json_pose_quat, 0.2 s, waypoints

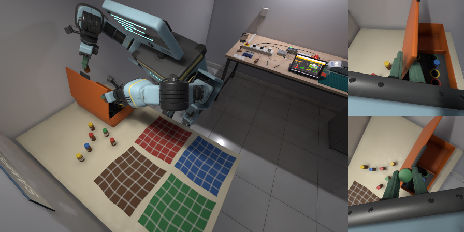R 441 -224 389, 34 -25 -90, -57 -82 1, 26. L 432 -121 239, 31 -82 -49, -95 -22 -24, 14. Base. Camera 638 592 831, -49 -45 -74, -72 69 6
{"right": {"position": [0.441, -0.224, 0.389], "rotation": [0.071, 0.932, -0.290, 0.206], "gripper": 0.026}, "left": {"position": [0.432, -0.121, 0.239], "rotation": [0.226, 0.635, -0.584, 0.453], "gripper": 0.014}, "base": [0.000, 0.000, 0.000]}

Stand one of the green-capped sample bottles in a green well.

{"right": {"position": [0.425, -0.223, 0.387], "rotation": [0.073, 0.928, -0.302, 0.205], "gripper": 0.022}, "left": {"position": [0.443, -0.118, 0.241], "rotation": [0.254, 0.650, -0.570, 0.434]}}
